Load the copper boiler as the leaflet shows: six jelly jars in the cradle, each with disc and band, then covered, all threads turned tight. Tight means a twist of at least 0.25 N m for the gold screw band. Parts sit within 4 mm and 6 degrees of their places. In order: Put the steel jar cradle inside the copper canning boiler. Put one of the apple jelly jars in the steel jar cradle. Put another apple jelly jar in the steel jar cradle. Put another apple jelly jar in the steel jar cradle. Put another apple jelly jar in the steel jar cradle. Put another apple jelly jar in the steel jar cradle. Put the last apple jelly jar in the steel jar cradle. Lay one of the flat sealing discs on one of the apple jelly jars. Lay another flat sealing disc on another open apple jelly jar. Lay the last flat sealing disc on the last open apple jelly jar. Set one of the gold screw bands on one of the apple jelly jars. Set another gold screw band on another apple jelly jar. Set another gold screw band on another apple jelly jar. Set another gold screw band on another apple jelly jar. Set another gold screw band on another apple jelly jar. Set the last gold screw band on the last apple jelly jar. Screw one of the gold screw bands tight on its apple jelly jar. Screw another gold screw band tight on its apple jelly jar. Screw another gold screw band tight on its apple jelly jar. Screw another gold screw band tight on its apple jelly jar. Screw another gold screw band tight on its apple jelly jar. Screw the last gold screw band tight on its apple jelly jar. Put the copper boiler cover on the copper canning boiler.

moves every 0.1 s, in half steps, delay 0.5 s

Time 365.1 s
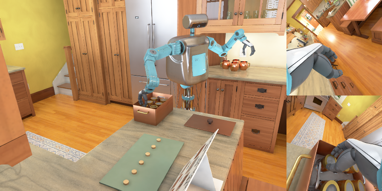C521 R494653611498600502447497585037t516522625i523575626m507573625e512575653 L747603769500600500425500566044t515482624i524424625m506424626e706604832

R506502494
R506492494m499497500
R500480498m500499499
R498474502m501502499
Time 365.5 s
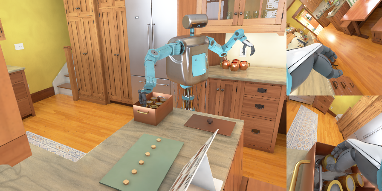C521 R494653612499600501460498592035t516522625i523572625m507571627e514576652 L746602769500600500425500566044t515482624i524424625m506424626e706604832

R500482502m501503499
R500494500
hold
R500500500
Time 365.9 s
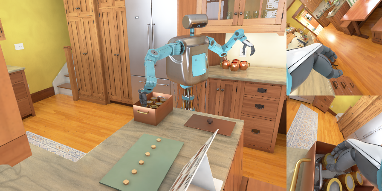C521 R495652611500600501460499592033t516522625i523572625m506568627e513575652 L746602768500600500425500566044t515482624i524424625m506424626e706604832

hold
R500502502500492500500
R500508504500476500500
R500510504500450500500
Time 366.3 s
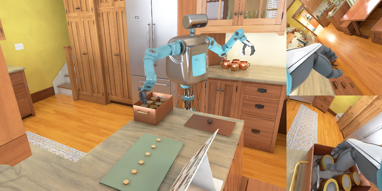C521 R495648611500600500460500592034t516522625i523572625m507571625e511574654 L746602768500600500425500566044t515482624i524424625m506424626e706604832

R498506504500422500500
R500502502500402500500
R500500502500396500500
R500502500500394498500
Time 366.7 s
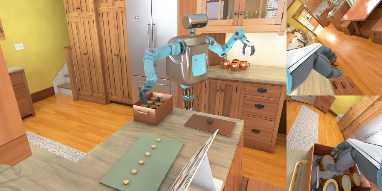C521 R495648611500600500457500590035t516522625i523572625m507571625e511574654 L746602768500600500425500566044t515482624i524424625m506424626e706604832

R500502500498394498500
R500500500498394500500
R500500500500394500500
R500500500500394500500e468482581
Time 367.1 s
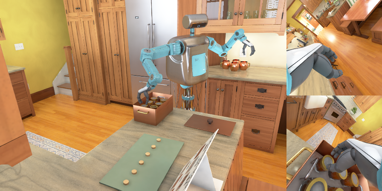C521 R494650612500600500414500551035t516522625i523572625m507571625e503575662 L746602768500600500425500566044t515482624i524424625m506424626e706604832

R500500500500396498500
R500502502500396498500
R498502502500394498500
R498502500498412498500
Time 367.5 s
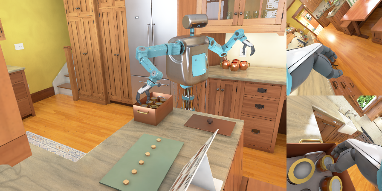C521 R494650612500600500403500476035t516522625i523572625m507571625e494573678 L746602768500600500425500566044t515482624i524424625m506424626e706604832

R496498498498444498500e502470506
R498500498498466498500
R498500500500474498500
R500502500500476498500
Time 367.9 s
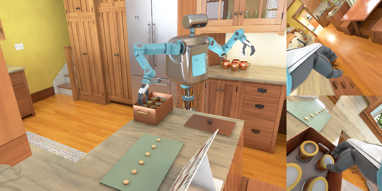C521 R495650612499600501447501415035t516522625i523572625m507571625e489568693 L746602768500600500425500566044t515482624i524424625m506424626e706604832

R500502500500476500500e513468474
R500500500500474500500e513474474
R496498498500476502500
R494498498500474502500
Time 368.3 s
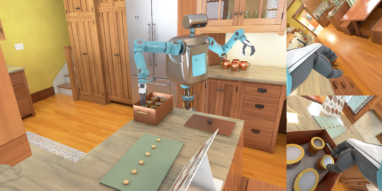C521 R495650612500600500485500401035t516522625i523572625m507571625e489561695 L746602768500600500425500566044t515482624i524424625m506424626e706604832

R498500500500462500500e477574546
R502502502500450498500
R504502500500446498500
R504500500500452500500
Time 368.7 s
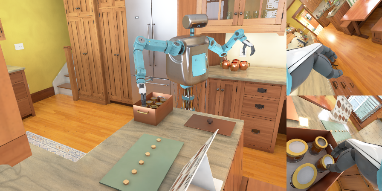C521 R495650612500600500503500400035t516522625i523572625m507571625e491554690 L746602768500600500425500566044t515482624i524424625m506424626e706604832

R502500500500470500500
hold
hold
R498504500
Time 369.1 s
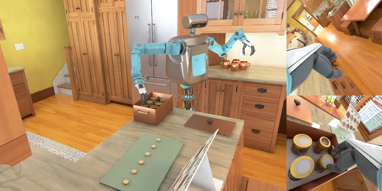C521 R494650612500600500535500406035t516522625i523572625m507571625e488571698 L746602768500600500425500566044t515482624i524424625m506424626e706604832

R498522500
R500538502500502500500
R500530500500514500500
R498518504502524502500
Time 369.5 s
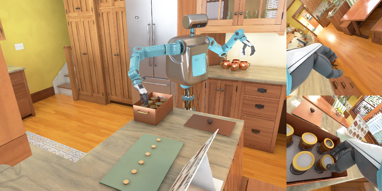C521 R495650612501600500547500412035t516522625i523572625m507571625e488575697 L746602768500600500425500566044t515482624i524424625m506424626e706604832

R496518502502530502500m500502501
R494518502502534502500t501501500i500502501
R494518502504534502500t502502499
R496516504504534502500i501503501
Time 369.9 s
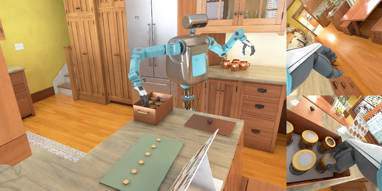C521 R495653611501600499546499411034t515521625i523570625m507570625e488577697 L747602769500600500425500566044t515482624i524424625m506424626e706604832

R494516502504532502500m499502501
R492512500502526502500
R496514502504518500500i500503501
R502516504504514498500e545452425
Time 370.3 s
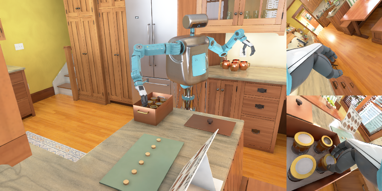C521 R495653611500600498525498403034t514521625i524570625m507571625e488571696 L747603769500600500425500566044t515482624i524424625m506424626e706604832

R504516504504512498500t501501501i499503501m500500501e543464433
R502518504506514500500e537476445
R500518502506514500500e529488457
R498518504504514500500i499504501
